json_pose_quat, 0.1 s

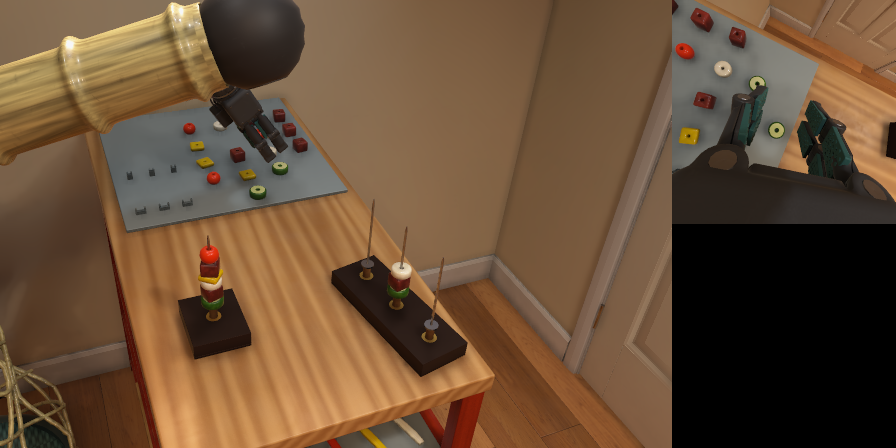R 718 67 125, 51 5 -86, 10 -100 0, 52. Base. Camera 305 -1060 803, 37 72 -59, 91 -42 5
{"arm": {"position": [0.718, 0.067, 0.125], "rotation": [0.011, -0.963, -0.048, -0.266], "gripper": 0.052}, "base": [0.000, 0.000, 0.000]}

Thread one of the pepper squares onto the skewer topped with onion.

{"arm": {"position": [0.713, 0.108, 0.097], "rotation": [0.010, -0.963, -0.044, -0.266]}}
